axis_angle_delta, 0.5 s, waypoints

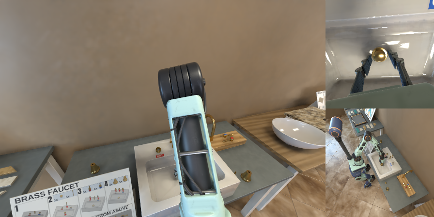R 369 -112 82, 0 1 -100, 21 -98 -1, 59. Base. Camera 7 110 764, 83 -24 -51, -28 -96 0

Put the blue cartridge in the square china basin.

position: -0.8 -3.1 6.1; rotation: -0.01 -0.02 -1.00 7.4; gripper: 4.8
base: 0.0 0.0 0.0
